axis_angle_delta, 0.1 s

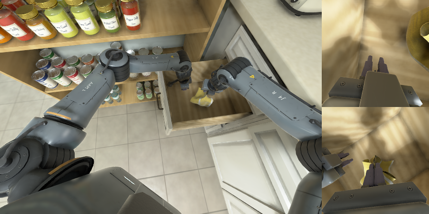R 630 -33 616, 34 7 -94, 30 -95 4, 5. L 643 99 517, 26 -12 -96, -78 -61 -13, 20. Base. Head 31 69. Camera 208 29 1179, 31 19 -93, 52 -85 0

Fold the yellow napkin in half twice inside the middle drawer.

right position: -1.2 -0.2 1.4; rotation: -0.04 0.49 0.87 2.3; gripper: 0.7
left position: 0.0 0.0 0.0
base: 0.0 0.0 0.0
